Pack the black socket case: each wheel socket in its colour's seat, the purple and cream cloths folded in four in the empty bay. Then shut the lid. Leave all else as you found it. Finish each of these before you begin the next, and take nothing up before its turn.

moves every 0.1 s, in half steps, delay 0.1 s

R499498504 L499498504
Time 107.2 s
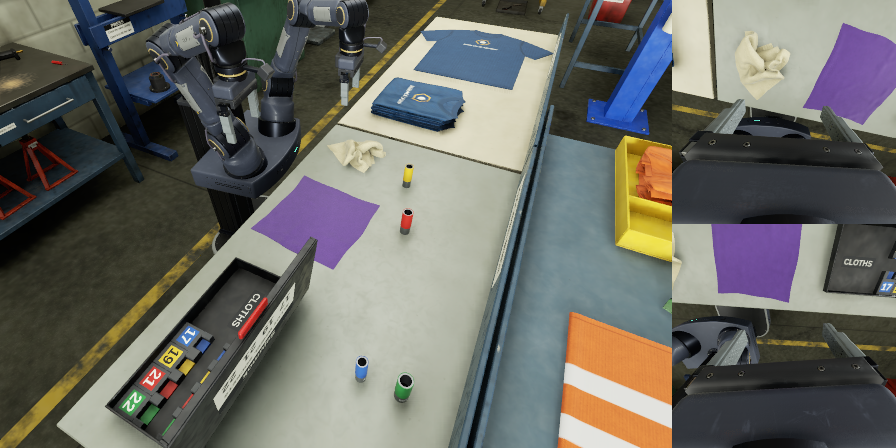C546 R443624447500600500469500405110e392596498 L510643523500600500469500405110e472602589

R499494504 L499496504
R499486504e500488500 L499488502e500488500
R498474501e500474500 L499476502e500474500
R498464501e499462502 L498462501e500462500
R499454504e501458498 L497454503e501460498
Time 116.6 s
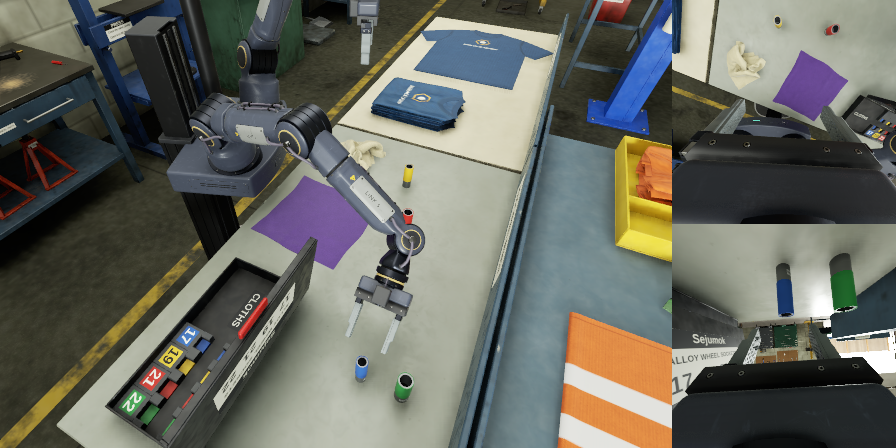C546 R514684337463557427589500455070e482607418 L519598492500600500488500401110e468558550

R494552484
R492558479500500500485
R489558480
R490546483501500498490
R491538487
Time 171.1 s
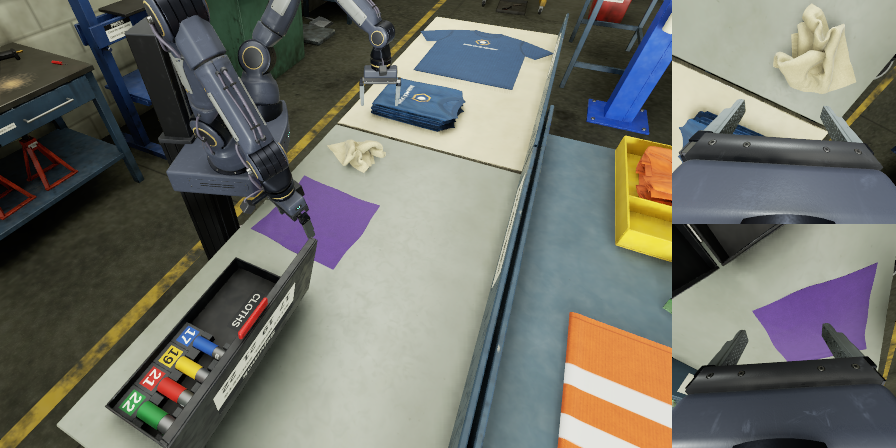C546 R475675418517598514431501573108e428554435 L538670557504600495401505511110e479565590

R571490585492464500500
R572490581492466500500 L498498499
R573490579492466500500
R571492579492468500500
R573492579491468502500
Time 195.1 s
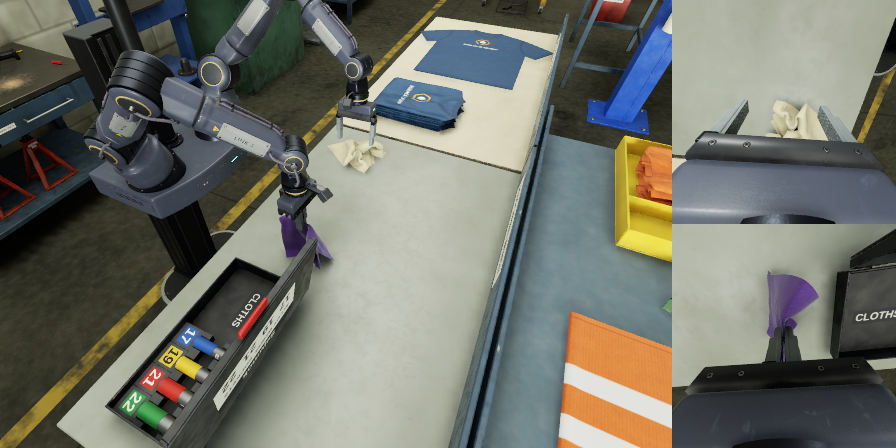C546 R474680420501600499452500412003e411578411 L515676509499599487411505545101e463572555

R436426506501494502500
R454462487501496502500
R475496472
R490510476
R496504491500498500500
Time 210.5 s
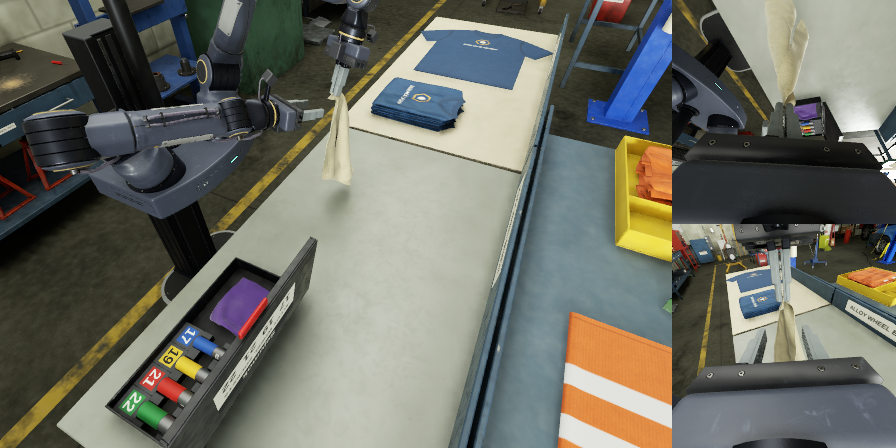C546 R486623468572527564567500425050e384589383 L498620479471592474567500425003e446558532

hold
hold
hold
hold
hold
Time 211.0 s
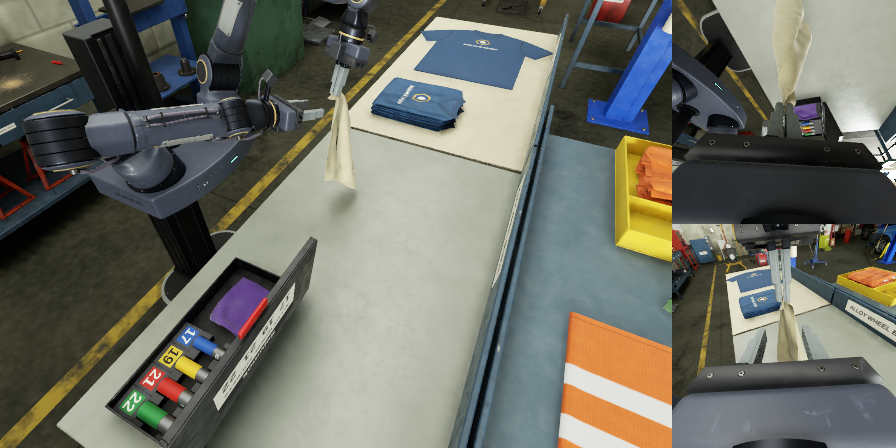C546 R486623468572527564567500425050e384589383 L498620479471592474567500425003e446558532

hold
hold
hold
hold
hold
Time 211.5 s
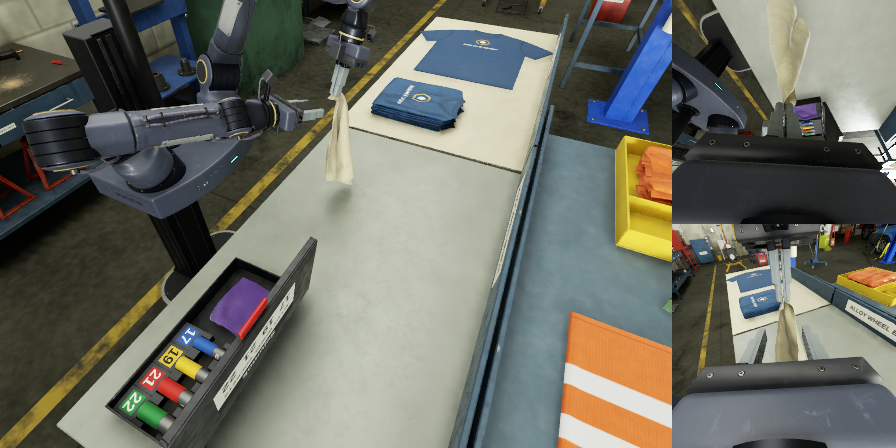C546 R486623468572527564567500425050e384589383 L498620479471592474567500425003e446558532

hold
hold
hold
hold
hold
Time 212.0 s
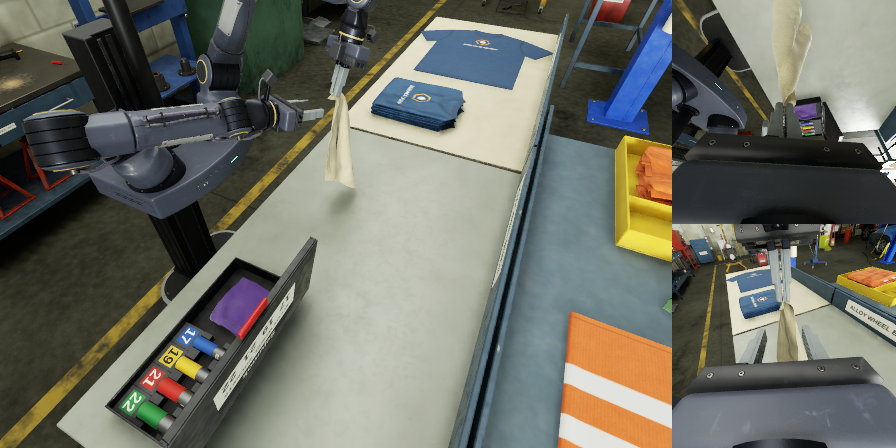C546 R486623468572527564567500425050e384589383 L498620479471592474567500425003e446558532

hold
hold
hold
hold
hold
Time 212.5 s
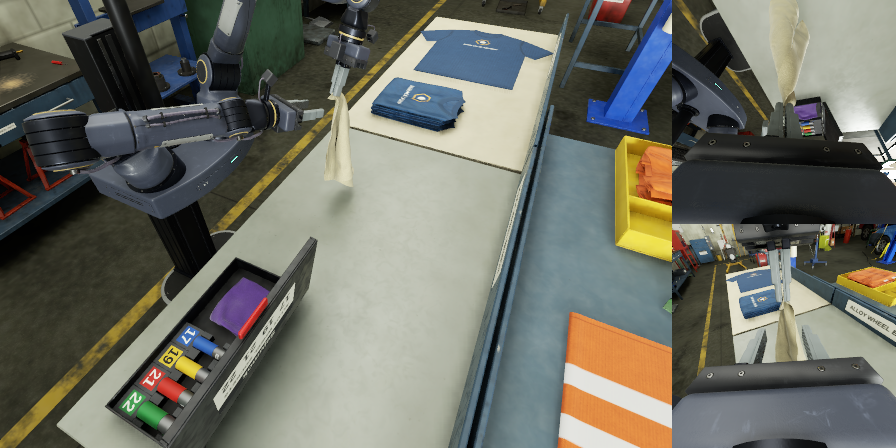C546 R486623468572527564567500425050e384589383 L498620479471592474567500425003e446558532

hold
hold
hold
hold
hold
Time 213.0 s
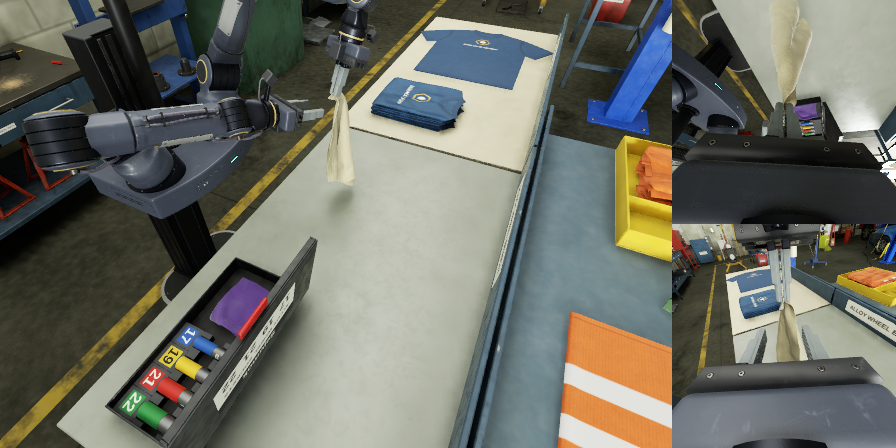C546 R486623468572527564567500425050e384589383 L498620479471592474567500425003e446558532

hold
hold
hold
hold
hold
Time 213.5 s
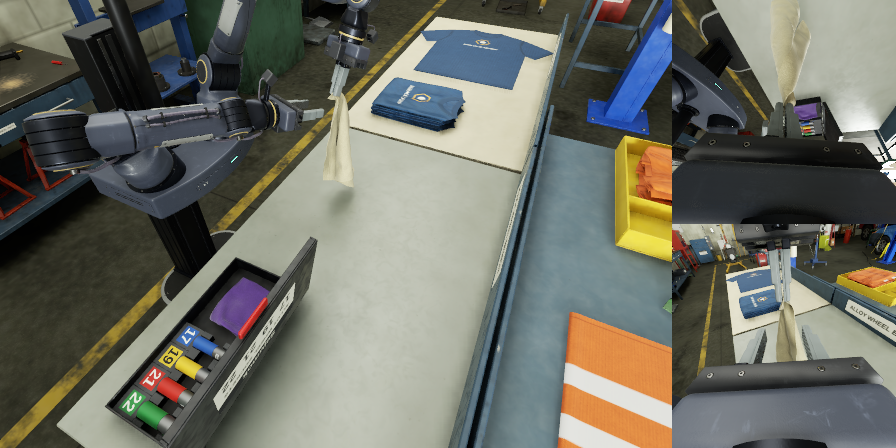C546 R486623468572527564567500425050e384589383 L498620479471592474567500425003e446558532

hold
hold
hold
hold
hold
hold
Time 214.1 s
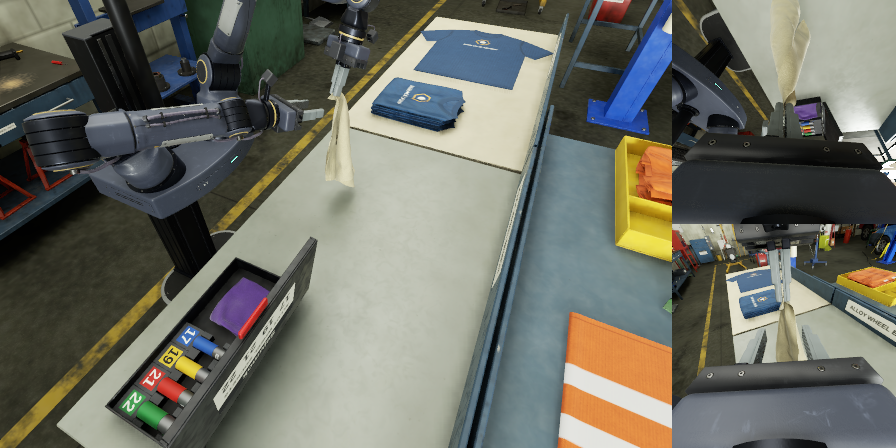C546 R486623468572527564567500425050e384589383 L498620479471592474567500425003e446558532

hold
hold
hold
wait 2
R515504506500500500497
R533508516500500500496
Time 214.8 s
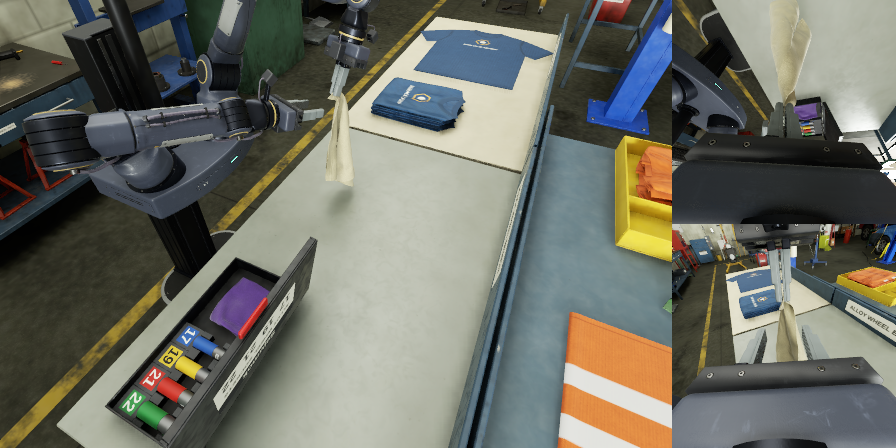C546 R486623468572527564567500425050e384589383 L498620479471592474567500425003e446558532

R552514528
R561518534
R551516533500500500497
R532510528
R514504517498500499497
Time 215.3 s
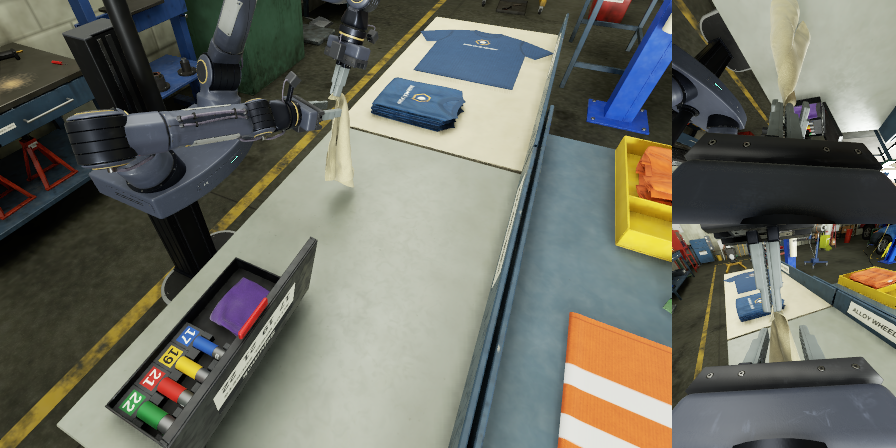C546 R498627475571527565567501426043e399591388 L498620479471592474567500425003e446558532

hold
R498498499500502500497
hold
R498498501500500500497
hold
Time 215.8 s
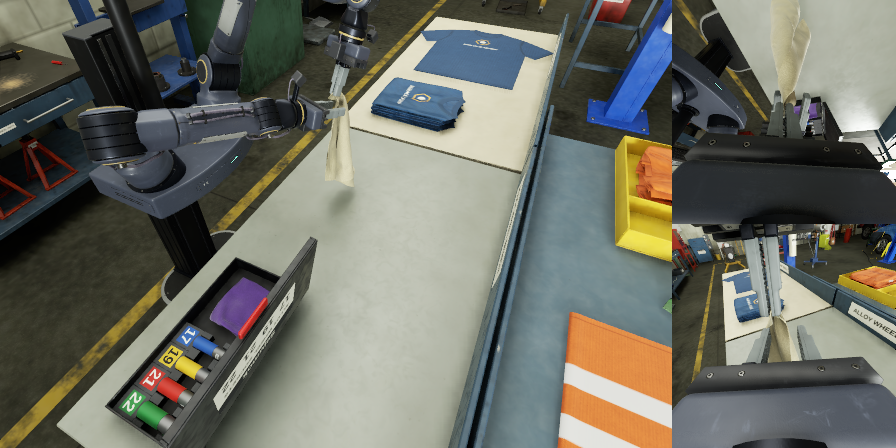C546 R500628477572527564567500425037e401591390 L498620479471592474567500425003e446558532

R498498501501500498497
hold
R498498499500500500497
hold
R498498501500500500497
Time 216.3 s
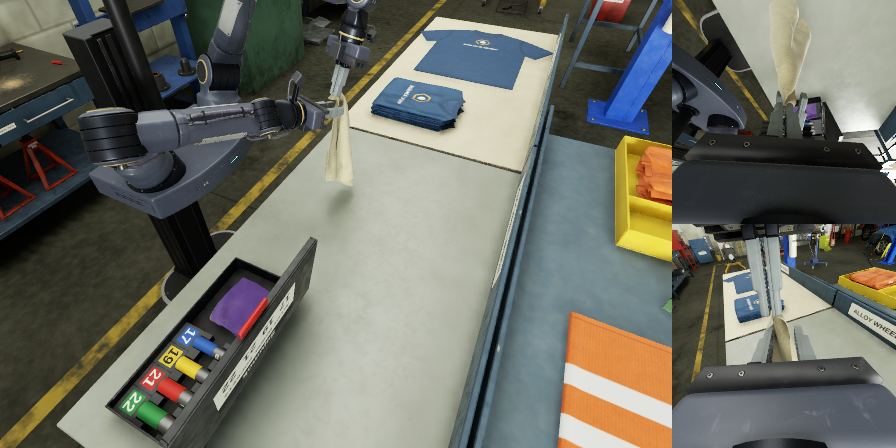C546 R500627477572527564567500426028e401591390 L498620479471592474567500425003e446558532

hold
R498498501500500500497
hold
R498498499500500500497
hold
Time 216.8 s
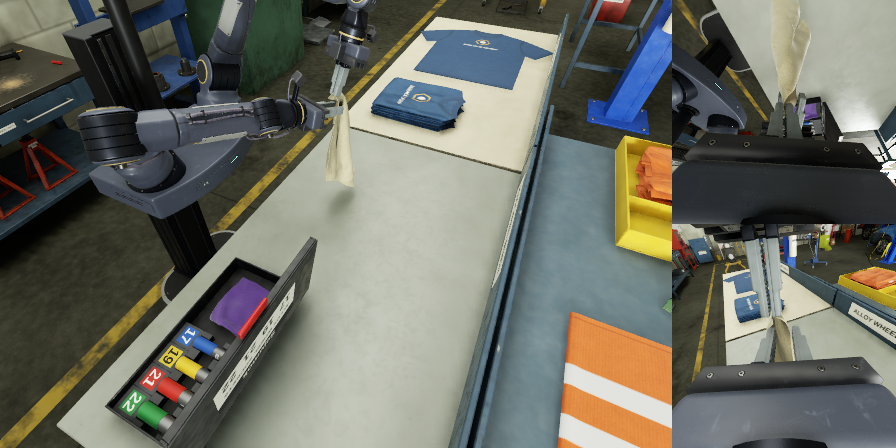C546 R500627477572527564567500426022e401591390 L498620479471592474567500425003e446558532

R498500501500500500497
hold
R498498501500500500497
hold
R498498499500500500497
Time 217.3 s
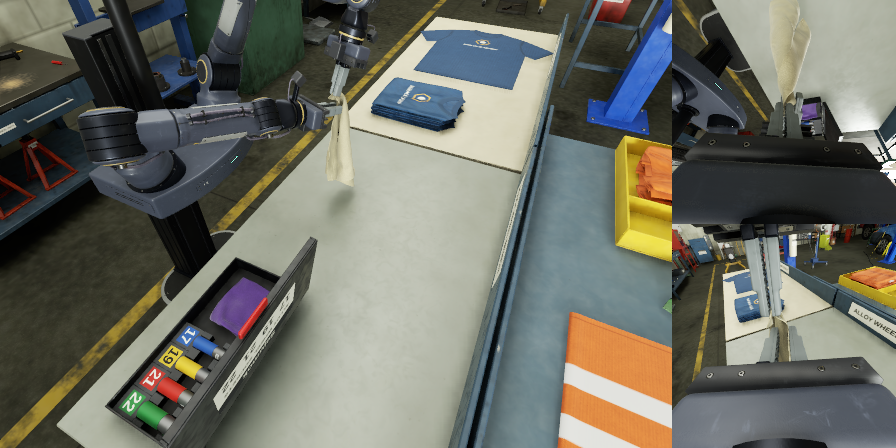C546 R500627477572527564567500426013e401591390 L498620479471592474567500425003e446558532

hold
R498500501500500500497
hold
R498498501500500500497
hold
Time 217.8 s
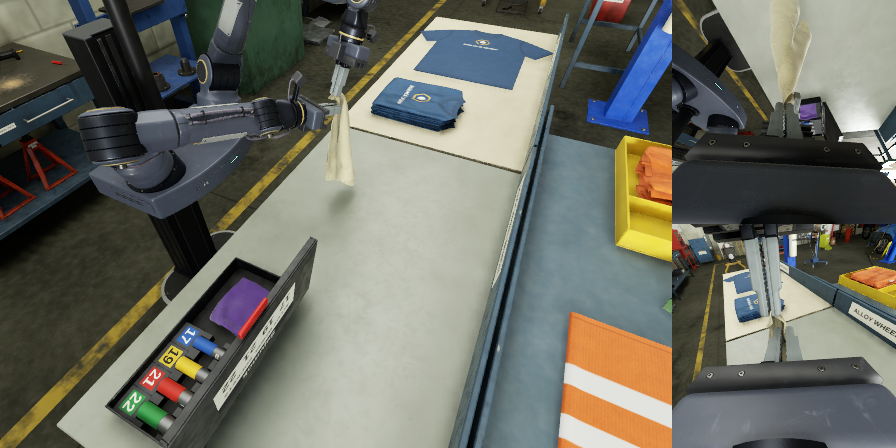C546 R500628477572527564567501426005e401591390 L498620479471592474567500425003e446558532

hold
hold
hold
R498498501501500498509
hold
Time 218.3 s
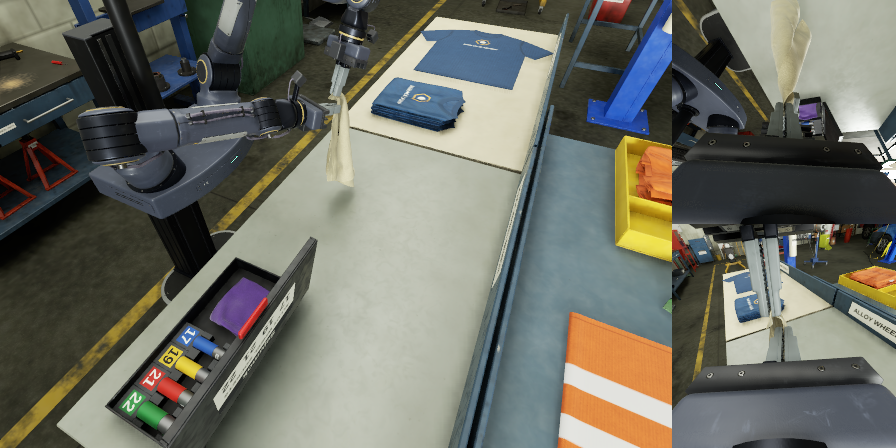C546 R500627477572527564567501426002e401591390 L498620479471592474567500425003e446558532

R498502501
R497512503
R496526505500500500509
R493546508
R492568512
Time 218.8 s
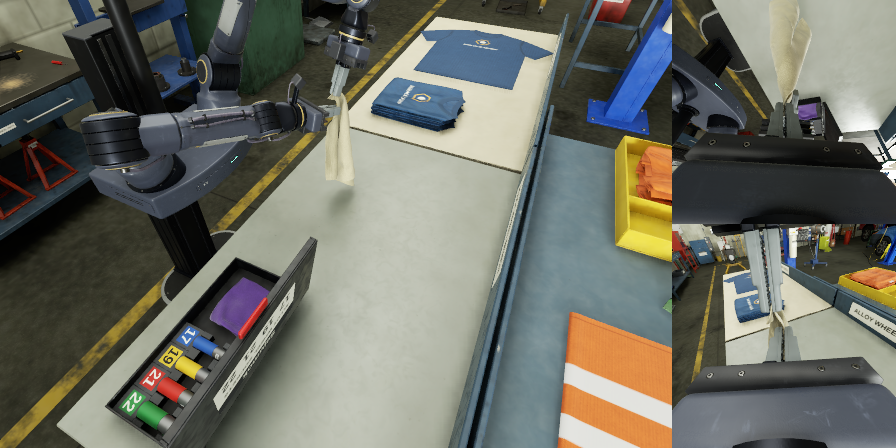C546 R500630478572526565567500426002e402593389 L498620479471592474567500425003e446558532

R490586512498500501500
R489600509
R487606502
R485608496
R473598480496500505500
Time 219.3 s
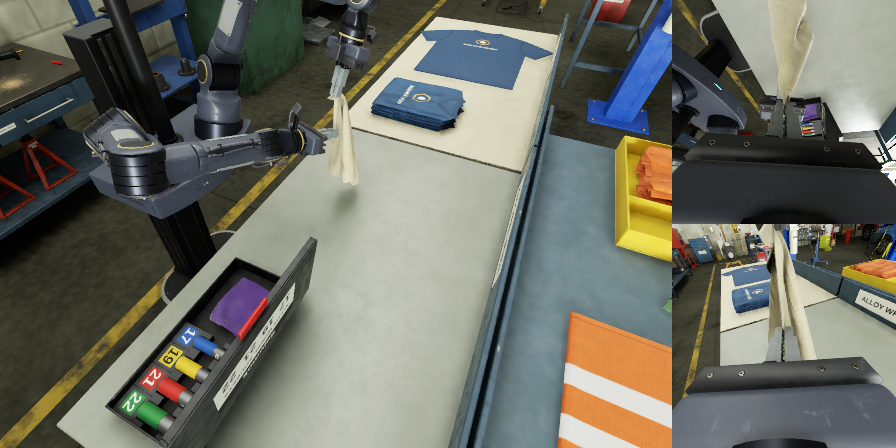C546 R499651480572526564567500426002e408609386 L498620479471592475567500425003e446558532

R456580464493500510500
R441538452488500513500
R433502445485500515500
R444482455488500511497
R461484468493500510500
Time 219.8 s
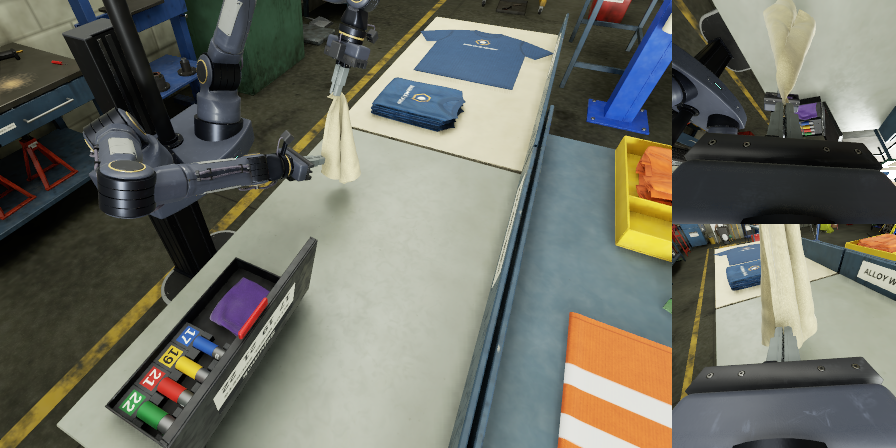C546 R487665470570535562566500425001e400611380 L498619479471592474567500425003e446558532

R480492484
R493496496498498501500
hold
hold
hold
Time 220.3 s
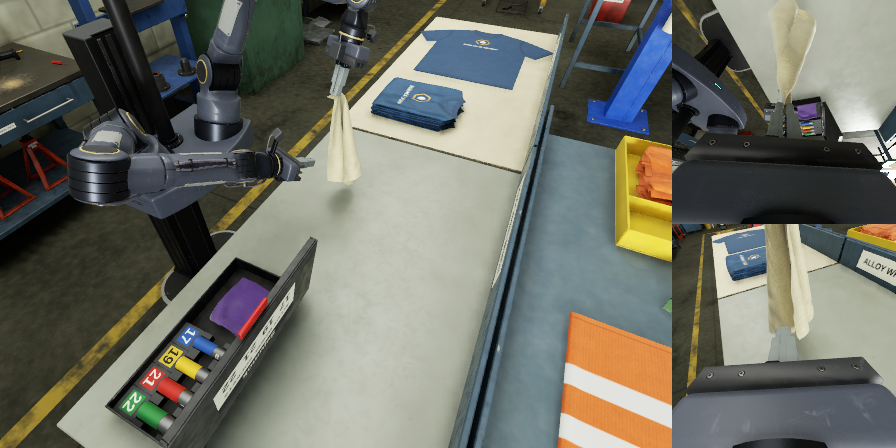C546 R482663465568541561567500426000e394604379 L498620479471592474567500426003e446558532

hold
hold
hold
hold
hold
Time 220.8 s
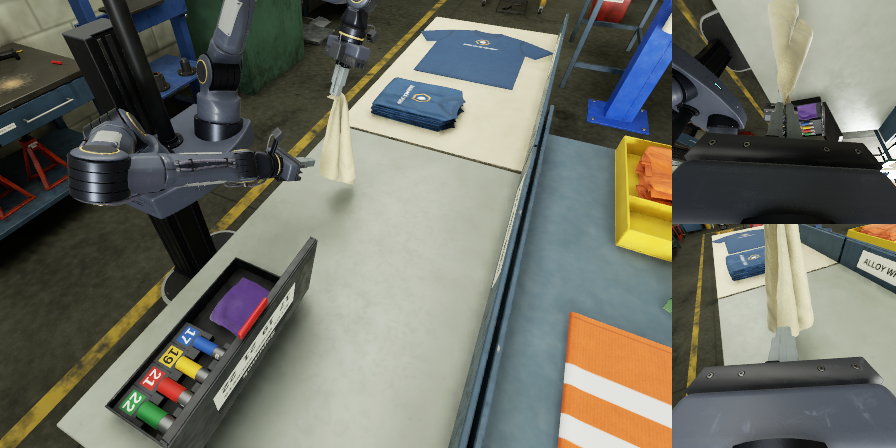C546 R482663465568541561567500426000e394604379 L498620479471592474567500425003e446558532

hold
hold
hold
hold
hold
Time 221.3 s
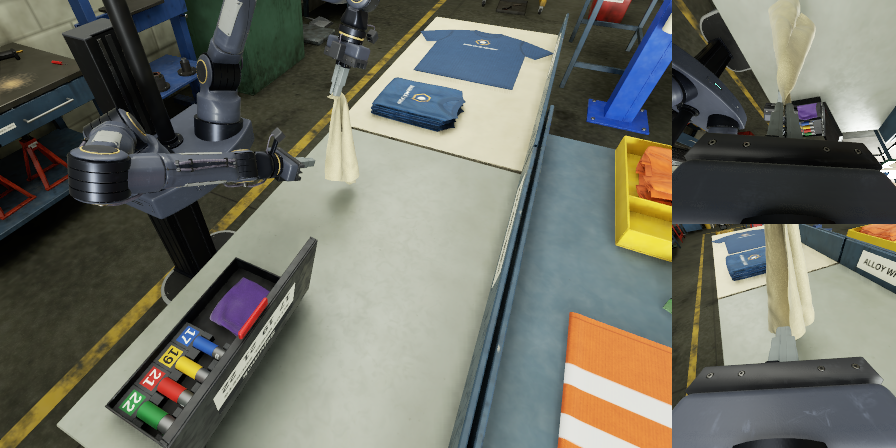C546 R482663465568541561567500426000e394604379 L498620479471592474567500425003e446558532

hold
hold
hold
hold
hold
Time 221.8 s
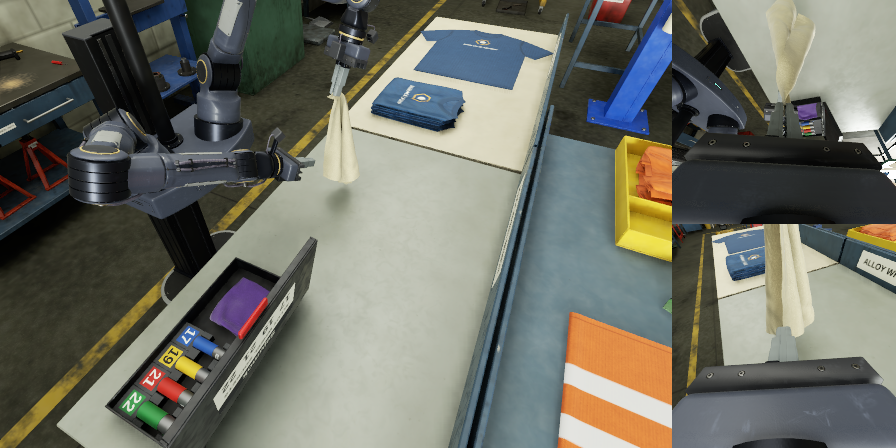C546 R482663465568541561567500426000e394604379 L498620479471592474567500425003e446558532

hold
hold
hold
hold
hold
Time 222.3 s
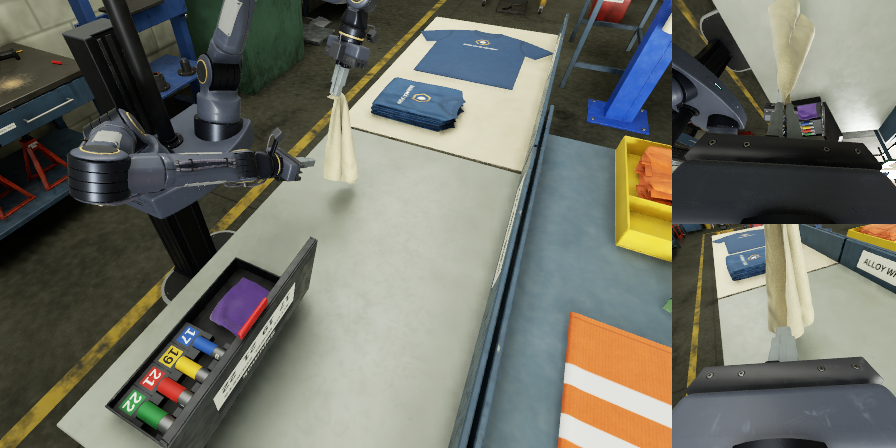C546 R482663465568541561567500426000e394604379 L498620479471592474567500425003e446558532

hold
hold
hold
hold
hold
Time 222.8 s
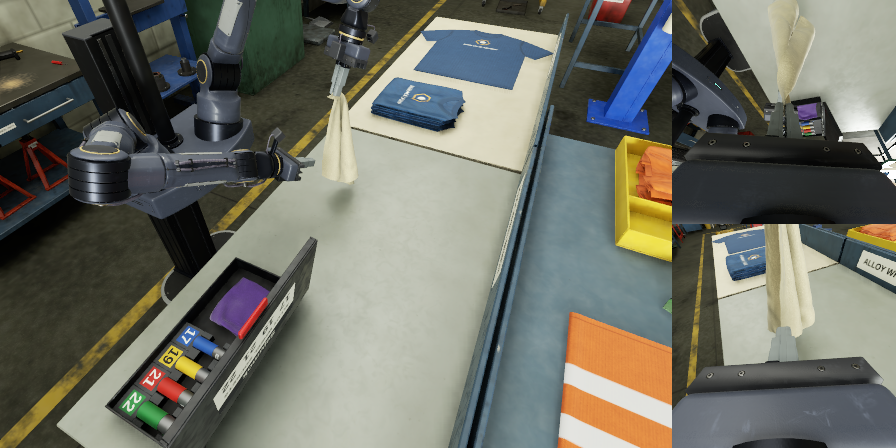C546 R482663465568541561567500426000e394604379 L498620479471592474567500425003e446558532

hold
hold
hold
hold
hold
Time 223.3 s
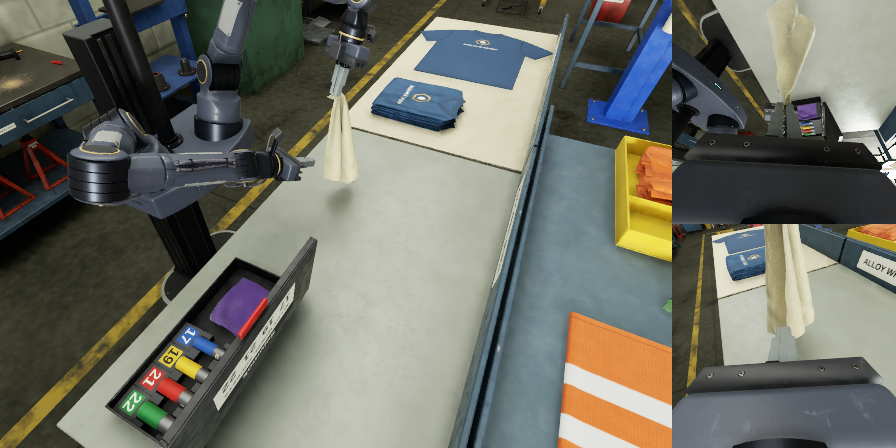C546 R482663465568541561567500426000e394604379 L498620479471592474567500425003e446558532

hold
R499502504501506498512
R503506505501514498524
R504510507501524496500
R506514508502532494536
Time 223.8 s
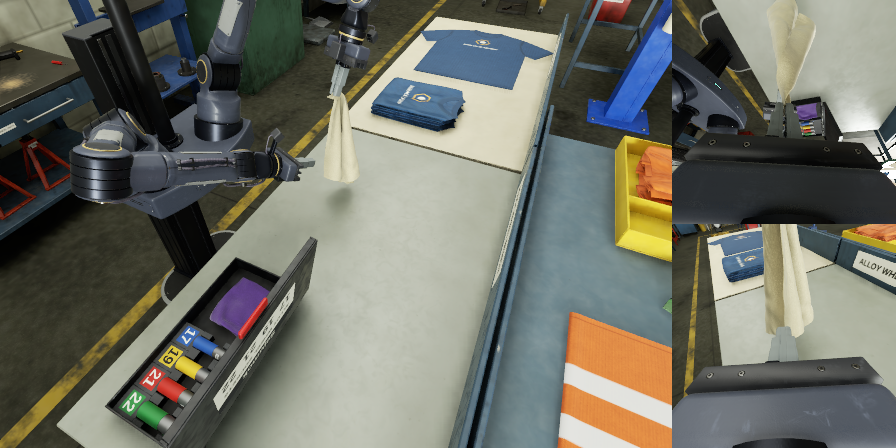C546 R483664466571540558563500423000e396602381 L498620479471592474567500425003e446558532

R506516508502534492500
R508516509502536492500
R506518508502538494500
R506518508502538494500
R507518506502538492500
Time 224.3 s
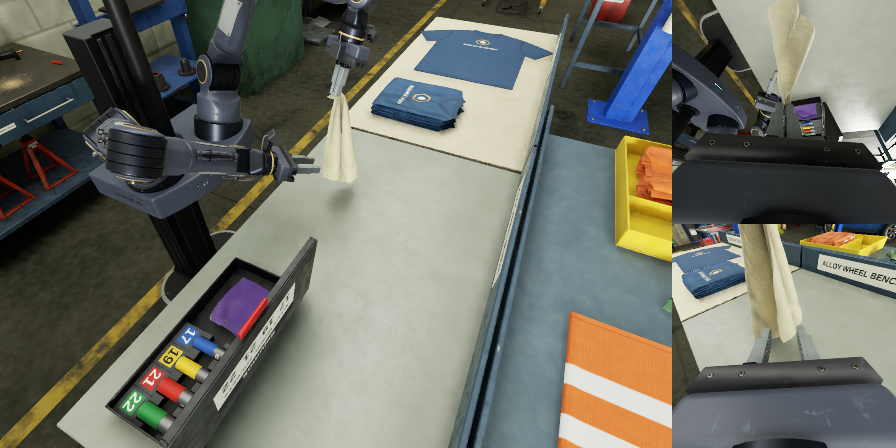C546 R485669468587534534537499407036e410600391 L498620479471592474567500425003e446558532

R505516506502538492500
R505516504502538492497e563556549
R509516505502536492500e558558552
R526518503502528494500e544550542
R541518502501518496500e530536534
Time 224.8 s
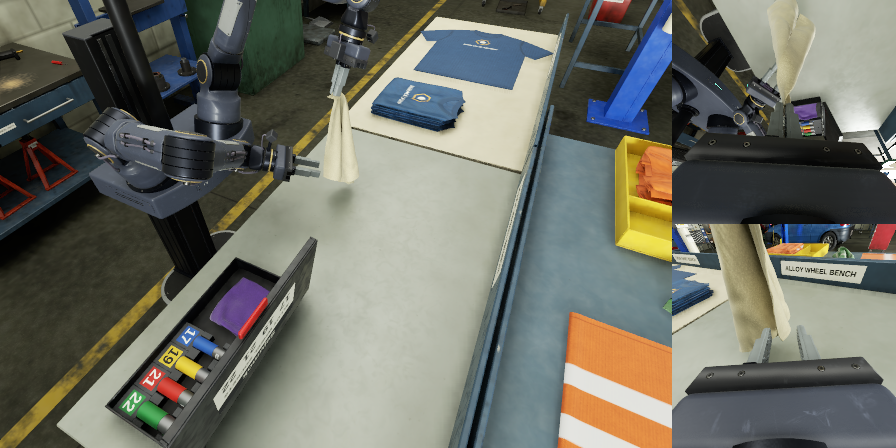C546 R487674469596528504504500400036e427613403 L498620479471592474567500425003e446558532

R546516499501510498497e517522520
R538510498e507512506
R521504498
R507500498
hold
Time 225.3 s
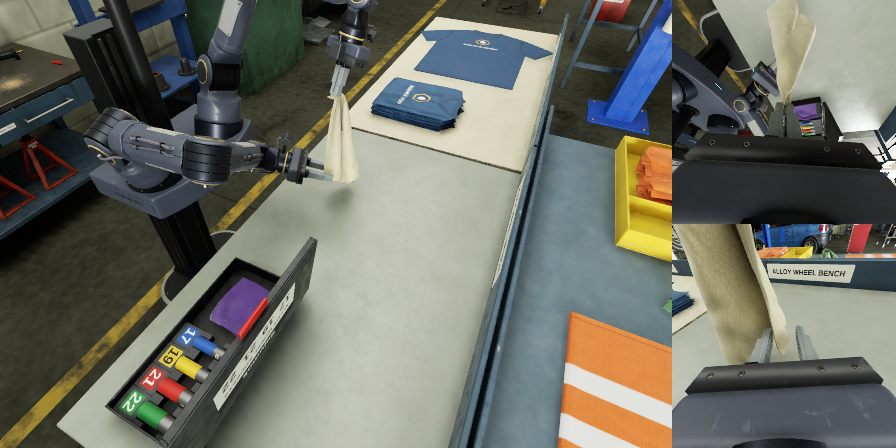C546 R497678469596527495495500400033e431618408 L498620480471592474567500425003e446558532

R498498499500500500467
hold
hold
hold
hold
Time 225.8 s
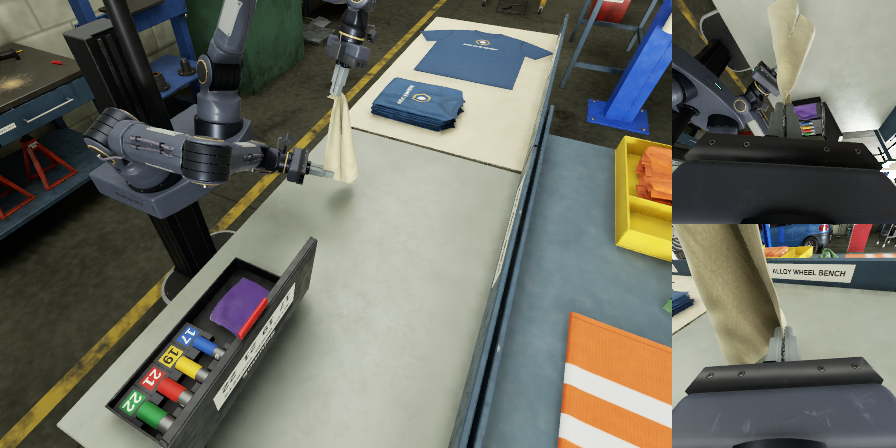C546 R497677469596527495495500400002e431618408 L498620480471592474567500425003e446558532

hold
hold
hold
hold
hold
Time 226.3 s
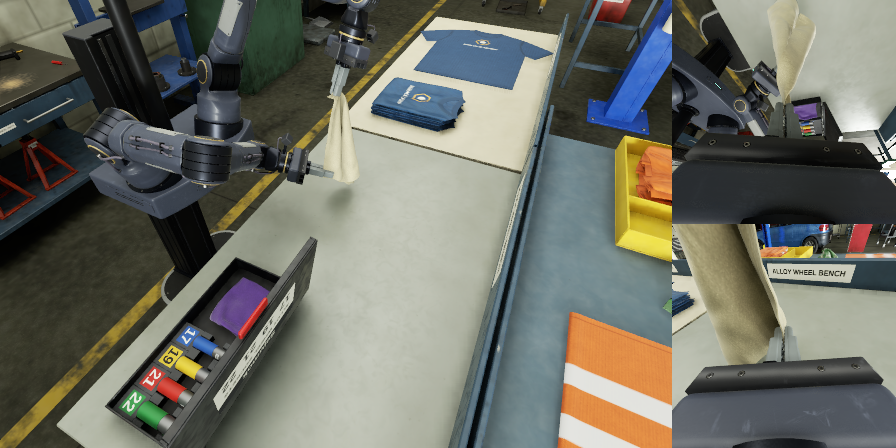C546 R497677469596527495495500400002e431618408 L498620480471592474567500425003e446558532

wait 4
R492496500499494502500
R484494497499486504500 L496498501501502498500
R477492493496476505500 L493500502501506496500
R471490494496468507500 L491500504501508496500
R465488492498464508500 L493500504499508496500
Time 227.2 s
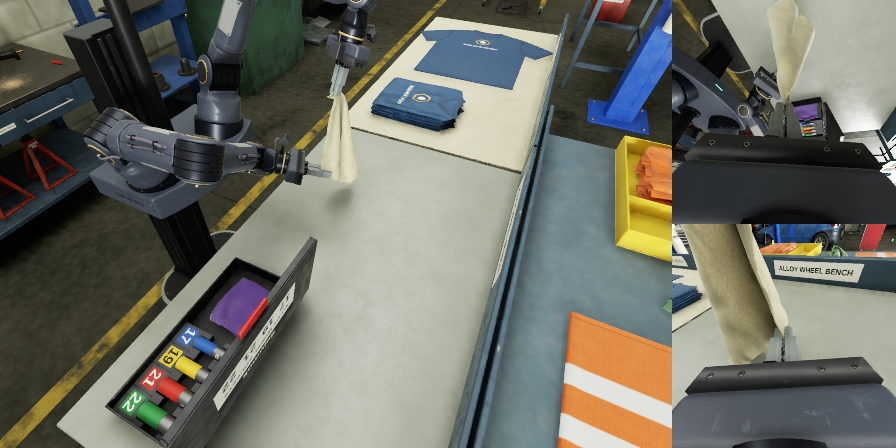C546 R494677469596529504504499400002e427614404 L498620480472593475565500424003e445558532

R463486491497464510500 L493500504499508496500
R461486491497464510500 L493500504501508496500
R461488491497464510500 L491500504502508494500
R460486488495462509500 L491500504502510494500
R460484488493464510500 L490502505500512494500
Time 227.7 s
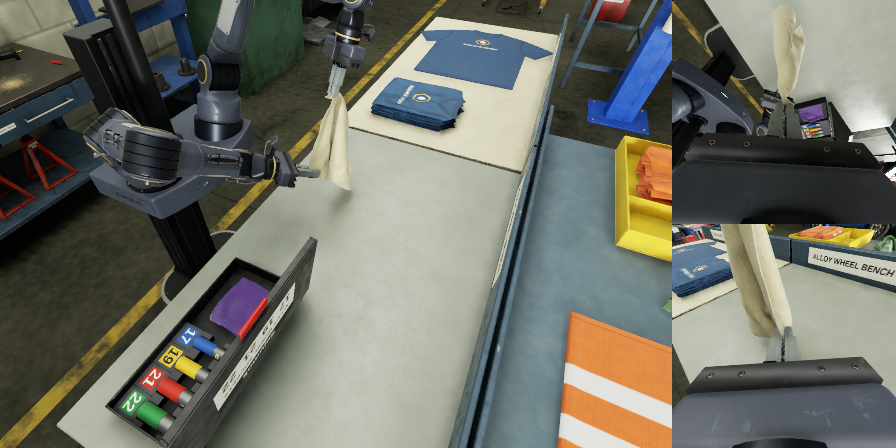C546 R485674466587537533536498407002e411602391 L496620481474594478559497420003e444557533

R456482485490464512500 L490502507500514492500
R454480485488466513500 L485504508501518490500
R454476480483468516500 L483504510501522488500
R455474477479472517500 L482506511501524488500
R456470473476476518500 L480506513502526486500
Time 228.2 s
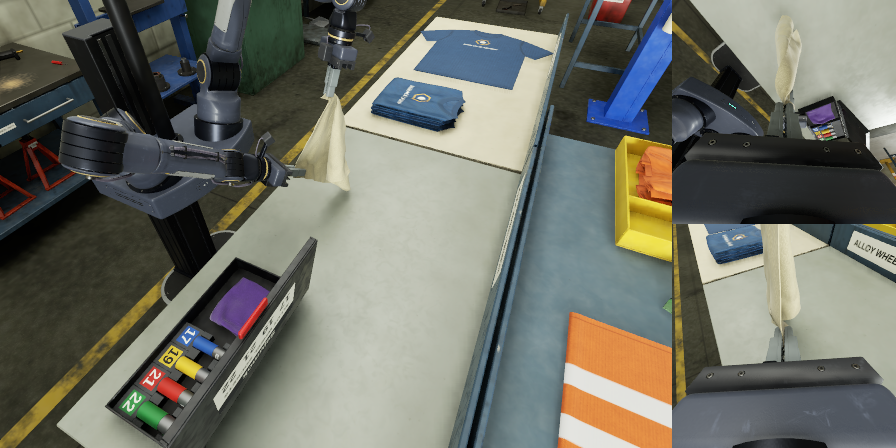C546 R474669462569550552563495422002e392591385 L493621482478596482547494412003e441555535

R460470472474482518500 L479508515503528484500
R462466472470484518500 L477510516503532482500
R464466473468488518500 L477512516503532482500
R467466472466490515500 L477514514503532484500
R467464472466490515500 L475518514501534484500
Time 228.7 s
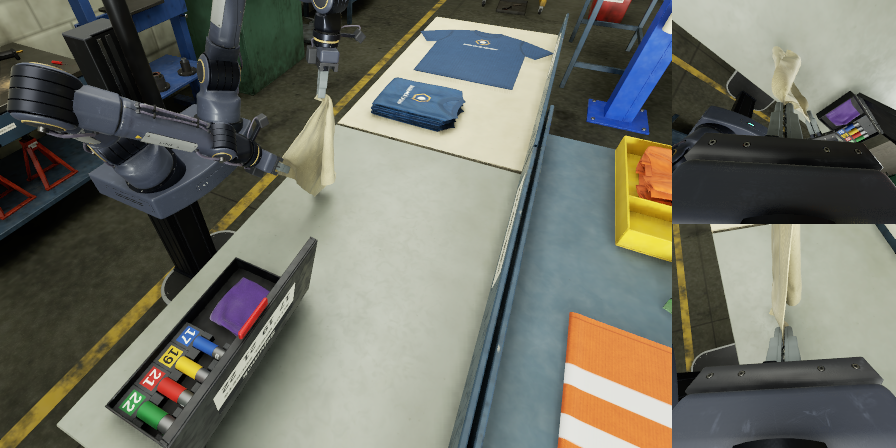C546 R464661454550573546576489436002e379573394 L488624486489599489521491403003e435552541

R470464475468490518500 L477520514501532482500
R472464475468492518500 L478522512503532482500
R474464476466494517500 L478526512503534482500
R475464478466494517500 L478530512503534482500
R478462483466496517500 L477534514501534482500
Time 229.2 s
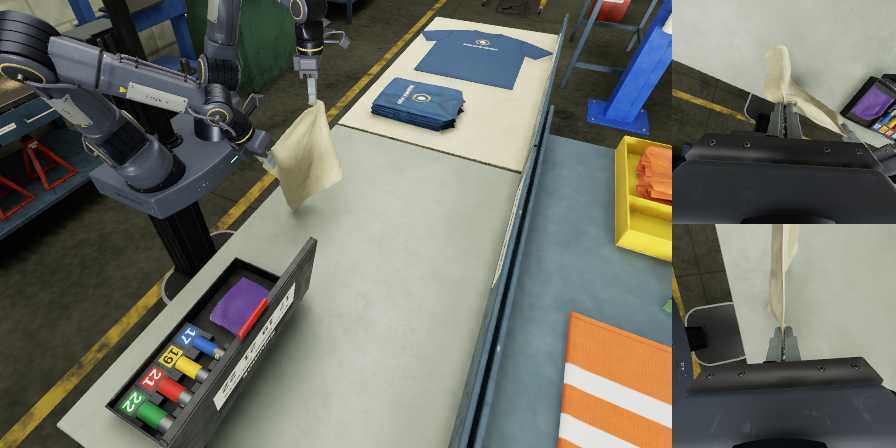C546 R456651447535590525583483446002e372560408 L483630489502600492489492401003e429551548

R482464482464498517500 L480538513501534482500
R493472479465498515500 L490546507503532482500
R509484476468498516500 L505556497503530484500
R537514467478498512500 L534566483501522488500
R561542461488498505500 L560570472500512494500
